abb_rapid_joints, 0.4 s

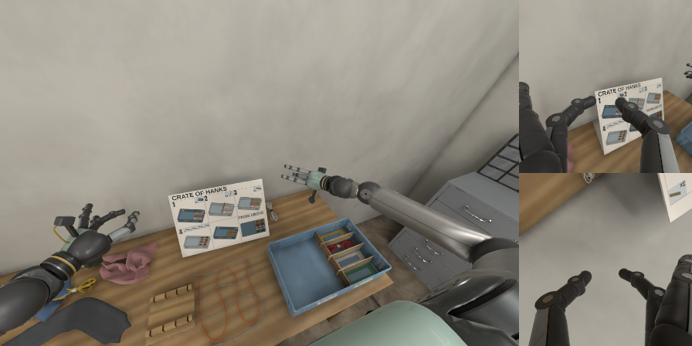R joints 3 67 -15 104 -16 -14 12, 652 -413 282, 88 19 -44, 6 86 50, 40, tips 0 -30 145, 23 101 130, 0 28 147, -23 101 130. L joints -11 38 16 132 -41 -18 146, 555 236 399, 85 -48 -21, -49 -87 0, 28, tips 0 24 145, 23 -103 129, 0 -22 147, -23 -102 129. Torso joints 879. Base. Camera 134 -29 816, 72 -25 -64, -33 -94 0
T_ROB_R: MoveAbsJ [2.6,67.0,-15.3,104.0,-16.0,-14.2,12.3], vmax, fine, tool0;
T_ROB_R: g_MoveTo 40.2;
T_ROB_R: Set_thumb [0.0,-30.1,144.6];
T_ROB_R: Set_index [23.0,101.5,130.3];
T_ROB_R: Set_middle [0.0,27.8,146.9];
T_ROB_R: Set_ring [-23.0,101.5,130.3];
T_ROB_L: MoveAbsJ [-10.6,37.7,15.7,132.3,-41.2,-17.7,146.0], vmax, fine, tool0;
T_ROB_L: g_MoveTo 27.7;
T_ROB_L: Set_thumb [0.0,23.8,145.1];
T_ROB_L: Set_index [23.0,-102.8,128.6];
T_ROB_L: Set_middle [0.0,-21.6,146.6];
T_ROB_L: Set_ring [-23.0,-102.2,129.4];
Set_torso [879.4];
Set_base [0.0,0.0,0.0];

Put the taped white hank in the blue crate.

T_ROB_R: MoveAbsJ [3.7,54.3,-7.8,98.6,-25.1,-18.5,41.9], vmax, fine, tool0;
T_ROB_R: g_MoveTo 40.6;
T_ROB_R: Set_thumb [0.0,-30.1,144.5];
T_ROB_R: Set_index [23.0,102.8,129.3];
T_ROB_R: Set_middle [0.0,28.1,146.9];
T_ROB_R: Set_ring [-23.0,102.8,129.3];
T_ROB_L: Set_thumb [0.0,24.2,145.1];
T_ROB_L: Set_index [23.0,-102.9,128.6];
T_ROB_L: Set_middle [0.0,-21.5,146.6];
T_ROB_L: Set_ring [-23.0,-102.3,129.3];
Set_base [-0.1,-0.2,0.0];
